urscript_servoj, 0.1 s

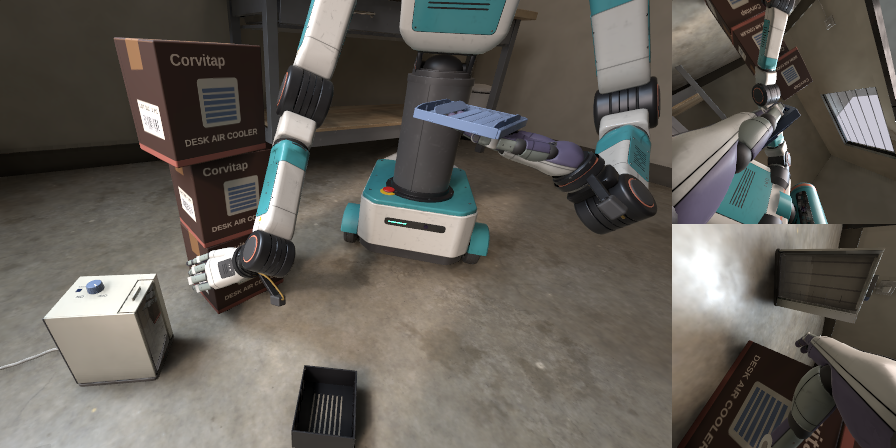R joints 44 14 -28 38 -17 -86 62, 403 -389 107, -77 -27 -57, 46 -86 -22, 93, tips 15 -37 105, 21 130 99, 4 132 103, -12 132 100, -32 123 77. L joints 15 31 -20 99 149 -88 82, 395 94 534, 6 -36 93, 30 90 33, 27, tips 55 -104 74, 27 -141 92, 5 -150 97, -18 -142 92, -40 -121 80. Torso joints 9. Camera 919 -44 575, -85 -19 -49, -24 97 5
servoj([0.7619, 0.2448, -0.4853, 0.6622, -0.3043, -1.5023, 1.0812]) # right
rq_move(0) # right
set_thumb([0.015, -0.037, 0.105]) # right
set_index([0.021, 0.130, 0.099]) # right
set_middle([0.004, 0.132, 0.103]) # right
set_ring([-0.012, 0.132, 0.100]) # right
set_little([-0.032, 0.123, 0.077]) # right
servoj([0.2642, 0.5360, -0.3489, 1.7194, 2.6044, -1.5278, 1.4291]) # left
rq_move(182) # left
set_thumb([0.055, -0.104, 0.074]) # left
set_index([0.027, -0.141, 0.092]) # left
set_middle([0.005, -0.150, 0.097]) # left
set_ring([-0.018, -0.142, 0.092]) # left
set_little([-0.040, -0.121, 0.080]) # left
set_torso([0.009])

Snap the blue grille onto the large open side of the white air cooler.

servoj([0.7696, 0.2360, -0.4860, 0.6893, -0.3074, -1.5390, 1.0730]) # right
set_thumb([0.015, -0.038, 0.105]) # right
set_ring([-0.013, 0.132, 0.100]) # right
set_little([-0.032, 0.124, 0.077]) # right
servoj([0.2664, 0.5406, -0.3469, 1.7149, 2.6093, -1.5361, 1.4318]) # left
set_middle([0.005, -0.149, 0.098]) # left
set_ring([-0.018, -0.141, 0.093]) # left
set_little([-0.040, -0.120, 0.080]) # left
